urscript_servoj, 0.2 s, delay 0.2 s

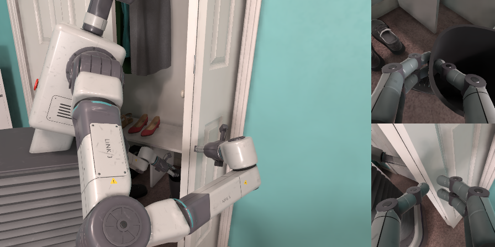R joints 8 55 -5 114 -66 66 -156, 473 -178 747, 5 90 -44, 96 -16 -22, 10, tips 0 -14 146, 12 13 147, -12 13 147. L joints 7 12 -11 68 -36 -5 139, 571 329 329, 76 -3 -65, -5 -100 0, 0, tips 0 9 145, 12 -7 146, -12 -8 146. Torso joints 89. Camera 88 -883 1153, 37 86 -36, 92 -38 5
servoj([0.1419, 0.9656, -0.0849, 1.9947, -1.1579, 1.1538, -2.7203]) # right
rq_move(234) # right
set_thumb([0.000, -0.014, 0.146]) # right
set_index([0.012, 0.013, 0.147]) # right
set_middle([-0.012, 0.013, 0.147]) # right
servoj([0.1247, 0.2124, -0.1931, 1.1950, -0.6209, -0.0809, 2.4323]) # left
rq_move(255) # left
set_thumb([0.000, 0.009, 0.145]) # left
set_index([0.012, -0.007, 0.146]) # left
set_middle([-0.012, -0.008, 0.146]) # left
set_torso([0.089])

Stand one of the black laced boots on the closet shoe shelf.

servoj([0.1434, 0.9633, -0.0895, 1.9898, -1.1594, 1.1544, -2.7229]) # right
rq_move(233) # right
set_thumb([0.000, -0.015, 0.146]) # right
servoj([0.0468, 0.1933, -0.0895, 1.4079, -0.6437, -0.3285, 2.5648]) # left
set_thumb([0.000, -0.016, 0.130]) # left
set_index([0.012, 0.011, 0.137]) # left
set_middle([-0.012, 0.012, 0.137]) # left
set_torso([0.090])
